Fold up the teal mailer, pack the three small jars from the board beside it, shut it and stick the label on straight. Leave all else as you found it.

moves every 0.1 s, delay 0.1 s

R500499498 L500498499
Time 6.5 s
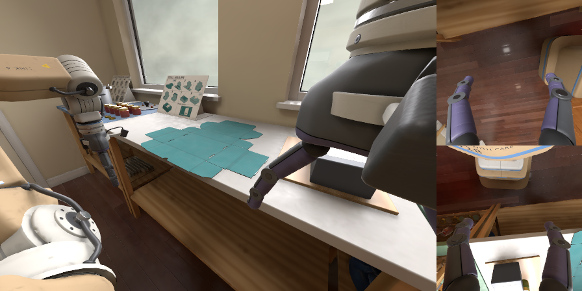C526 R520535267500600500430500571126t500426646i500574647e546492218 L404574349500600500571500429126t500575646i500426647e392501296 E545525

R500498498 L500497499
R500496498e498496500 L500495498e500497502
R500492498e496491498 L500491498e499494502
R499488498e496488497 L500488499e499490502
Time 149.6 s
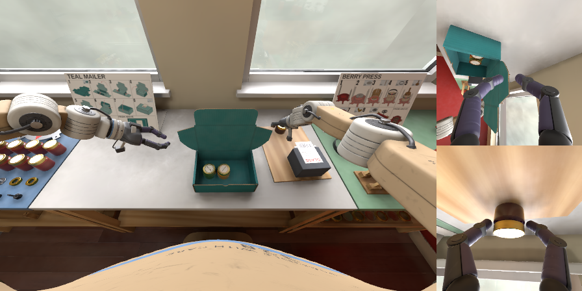C552 R581639389510581558401500517061t500461646i500538647e578560296 L444603336561571536449500586020t500519646i500482647e365537271 E500552

Rt500505500i500495500
Rt500505500i500495500
Rt500500501i500499500
Rt500505499i500491498
Rt500512497i500481495
Rt500518495i500474493
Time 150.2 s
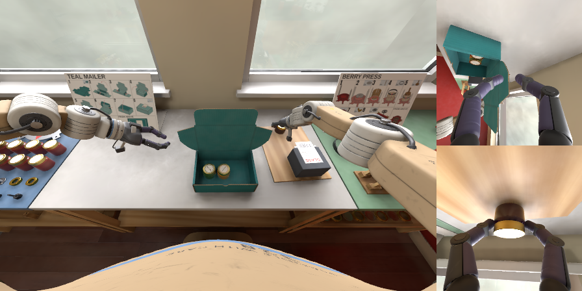C552 R581639389510581558401500517051t500466646i500534646e579560296 L444603336561571536449500586020t500519646i500482647e365537271 E500552

hold
Rt500517496i500474493
hold
R501497496
hold
R500497496
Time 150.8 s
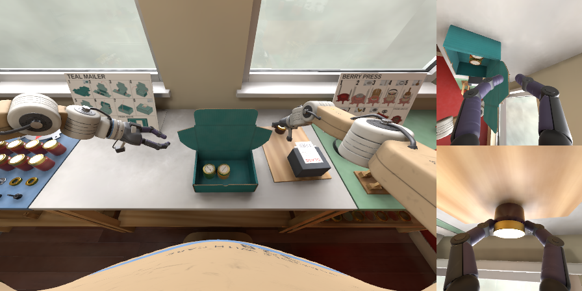C552 R581639388510581558401500517049t500467646i500533646e579560296 L444603336561571536449500586020t500519646i500482647e365537271 E500552

R500497496
hold
hold
R501490497
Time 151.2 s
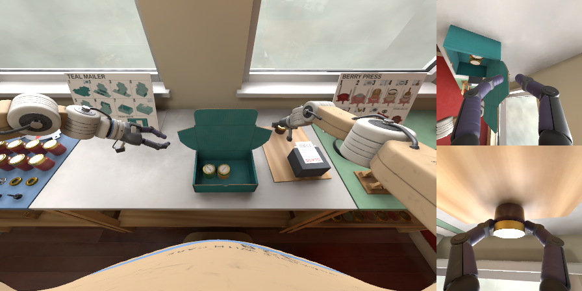C552 R581639388510581558401500517049t500467646i500533646e580560296 L444603336561571536449500586020t500519646i500482647e365537271 E500552

R500480497
R500462497
R499448494500498500500
R493453481500491500500
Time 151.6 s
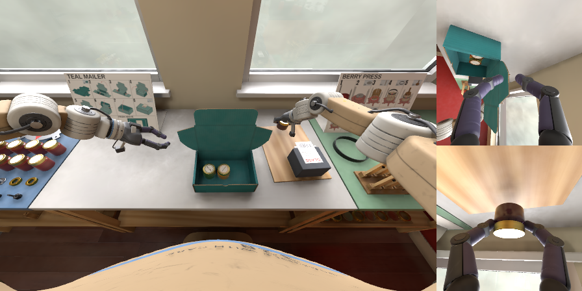C552 R581628388510581558401500516049t500467646i500533646e587556295 L444603336561571536449500586020t500519646i500482647e365537270 E500552

R487465467500484500500e544483483
R483481456499478500500e544490477
R480494450499474500500e539497474
R478499447499473501500e534501473
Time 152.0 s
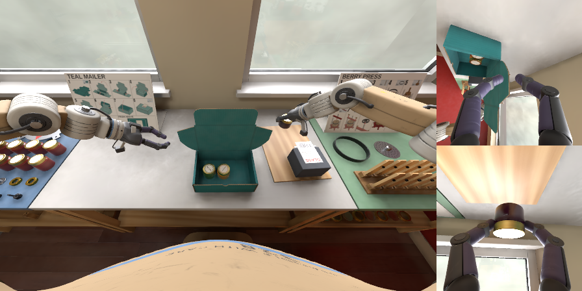C552 R574616374495581559400501491049t500467646i500533646e605548288 L444603336561571536449500586020t500519646i500482647e365537271 E500552

R478500448499473501500e528499475
R477500448499472501500
R477500448499472501500
R477500449500473501500
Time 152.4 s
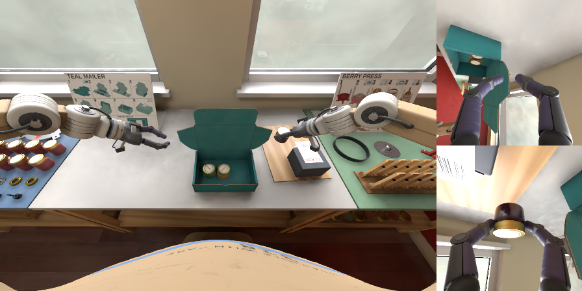C552 R564616352472581552412501453049t500467646i500533646e619548276 L444603336561571536449500586020t500519646i500482647e365537271 E500552

R477500450500473500500
R475500451499472500500
R472500456499473500500
R464500469499473501500
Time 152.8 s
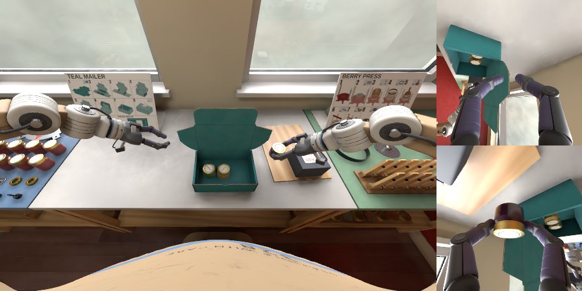C552 R554616331455581538437501423049t500467646i500533646e625548269 L444603336561571536449500586020t500519646i500482647e365537271 E500552

R455500482499472501500e480502526
R449500492500473500500e470501536
R446500497500474500500e461502540
R445500498500473500500e455500540
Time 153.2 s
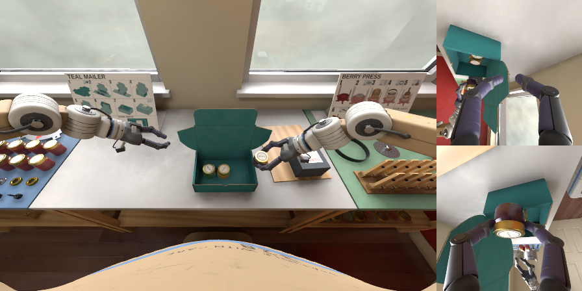C552 R534617323443581516473500404049t500467646i500533646e618548277 L444603336561571536449500586020t500519646i500482647e365537271 E500552

R449499498500475500500
R469499498500486500500
hold
R501498499
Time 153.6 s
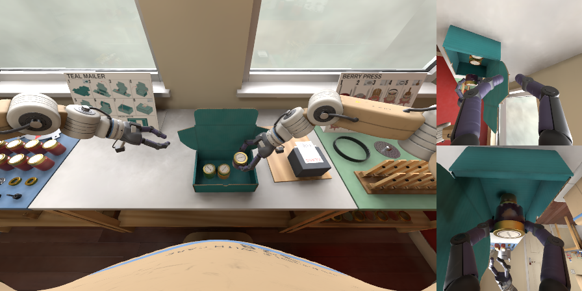C552 R516618322441581499501500400049t500467646i500533646e601548291 L444603336561571536449500586020t500519646i500482647e366537271 E500552

hold
R501502499
R501518499
R501535499
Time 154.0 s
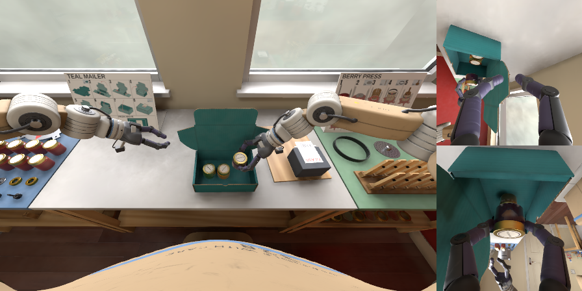C552 R516619323441581500501500400049t500467646i500533646e601549291 L444603336561571536449500586020t500519646i500482647e365537271 E500552

R501539499
R501537499
R501527499
R501519498
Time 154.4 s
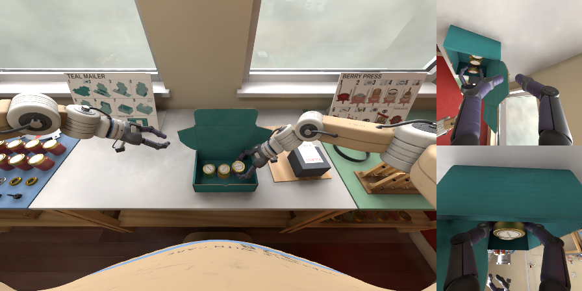C552 R516636323441581499501500400049t500467646i500533646e598557290 L444603336561571536449500586020t500519646i500482647e365537271 E500552

R501509499
R501504499
hold
hold
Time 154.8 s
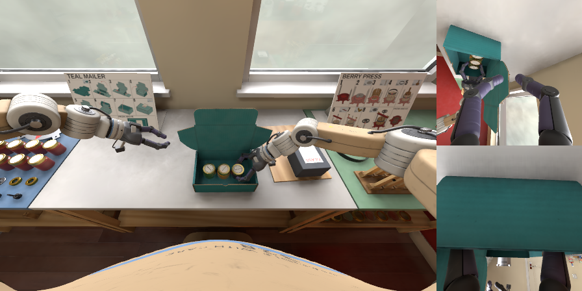C552 R517640323441581500500500400049t500467646i500533646e596561290 L444603336561571536449500586020t500519646i500482647e365537271 E500552

hold
R500499499
R500500499500499500500t500509498i500487497
Rt500499500i500499500
R501501499t500498500i500502500
Rt500496500i500504500
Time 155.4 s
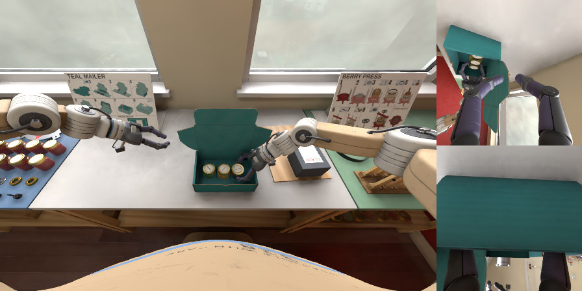C552 R516640323441581499501500400052t500466646i500534646e596561290 L444603336561571536449500586020t500519646i500482647e365537271 E500552

Rt500490500i500510500
Ri500510500
R500486498i500506500
R500462498t500498500
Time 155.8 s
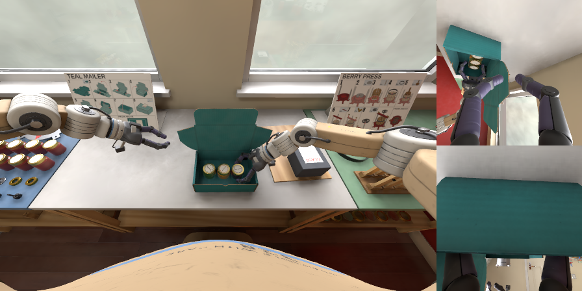C552 R517640323441581499501500400070t500457646i500543646e596561290 L444603336561571536449500586020t500519646i500482647e366537271 E500552

R501447499
R501443499
R501456499
R500478499
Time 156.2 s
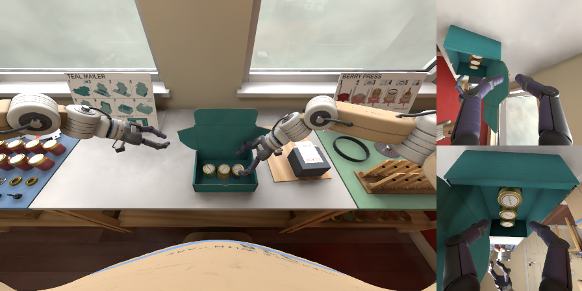C552 R517619323441581500501501400072t500456646i500544646e600551291 L444603336561571536449500586020t500519646i500482647e365537271 E500552

hold
hold
hold
R501499498
R504498498500502501500t500506500i500494500 Lt500503500i500497500
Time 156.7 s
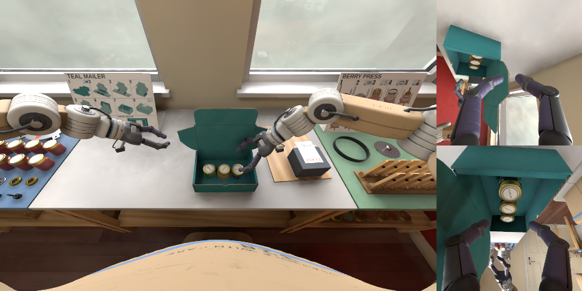C552 R516616323441581499501500400072t500456646i500544646e601548291 L444603336561571536449500586020t500519646i500482647e365537271 E500552

R522493500501508502500t500512500i500488500
R541488501501514504500t500512500i500488500
R551486500501517506500t500512500i500488500e546494463
R551487500502518506500t500512500i500488500
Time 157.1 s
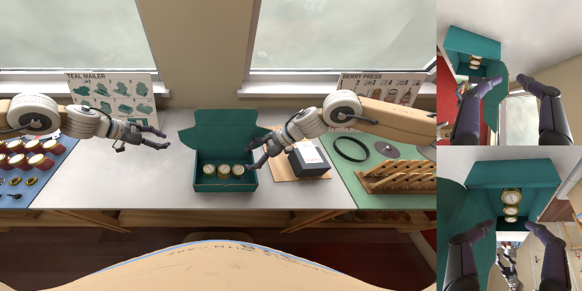C552 R526614323439579507490501401052t500466646i500534646e611548284 L444603336561571536449500586026t500522646i500479647e366537271 E500552

R551486501502518506500t500512500i500488500
R549486503501518505500t500502500i500497500
R542486512501516505500t500507498i500490497
R533486523501514504500t500502500i500498500 L501499501
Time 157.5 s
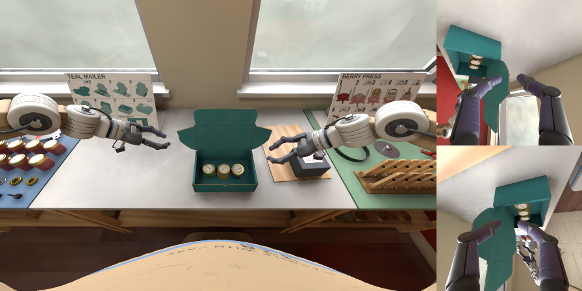C552 R547608325437573526463501407028t500478646i500522646e627546266 L444603336561571536449500586026t500522646i500479647e365537271 E500552

R515488536501508502500t500508498i500490497 L505499510
R497490542500503501500t500500501i500500502 L510499518
R482494529t500504499i500494499 L517499515
R475497509t500497501i500503501 L523499504
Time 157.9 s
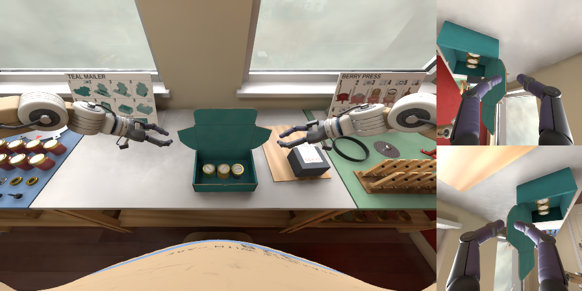C552 R555603340438570534451500413016t500483645i500516645e626545268 L447603341561571536449500586026t500522646i500479647e368537275 E500552

R477497498t500498501i500502501 L523498497
R481498496 L519497497
R488499498 L511498499
hold
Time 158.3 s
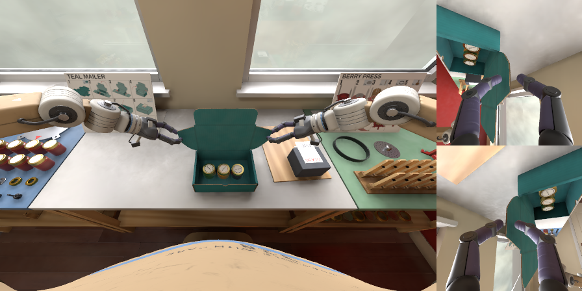C552 R545603342438571535451500413020t500481646i500518646e622546273 L456603342561571536449500586026t500522646i500479647e373537280 E500552

hold
hold
hold
hold
R500499500
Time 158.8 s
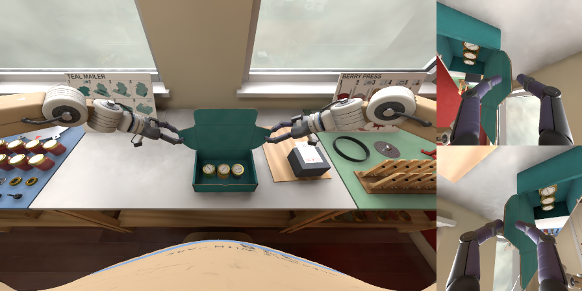C552 R544603342438571535451500413021t500481646i500518647e621546274 L457603342561571536449500586026t500522646i500479647e374538281 E500552

R500500501
hold
hold
R499498499t500503500i500498500 Lt500498500i500503500
R498498499t500505500i500495500 L501499499t500496500i500505500
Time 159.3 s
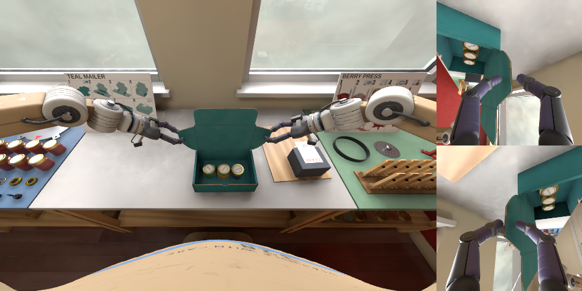C552 R544603342438571535451500413021t500481646i500518647e621546274 L457603342561571536449500586026t500522646i500479647e374538281 E500552

Rt500505500 Lt500496500i500505500
Rt500505500i500495500 Lt500496500i500505500
Rt500505500i500495500 Lt500496500i500505500
Rt500505500i500495500 L500498498t500496500i500505500
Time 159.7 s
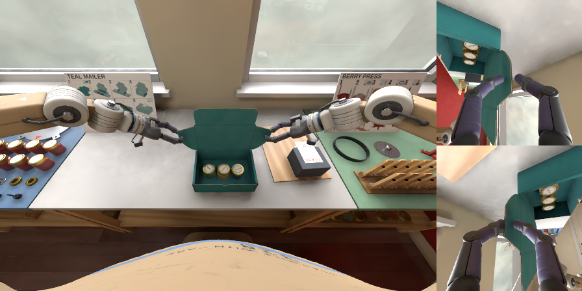C552 R544603343438571535451500413011t500486646i500514647e621546274 L457603342561571536449500586017t500517646i500484647e374538281 E500552

Rt500505500i500495500 Lt500496500i500505500
Rt500501500i500495500 Lt500496500i500505500
Rt500504498i500493497 Lt500496501i500505500
R499499498t500509495i500486493 L500499498t500496501i500506500
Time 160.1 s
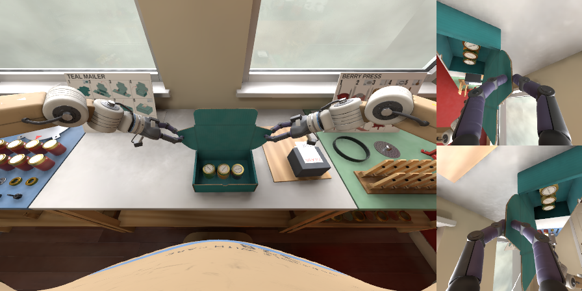C552 R544603343438571535451500413003t500490647i500510647e621546274 L457603342561571536449500586006t500512646i500490647e374538281 E500552

R499499492501503501500t500514493i500481490 L501499492501497499500t500499500i500502499
R499499485501506502500 L502499485501494499500t500495497i500509496
R496500479501508502500 L505500479501492498500t500490494i500515492
R492500476502510502500 L508500477502490498500t500487493i500518491
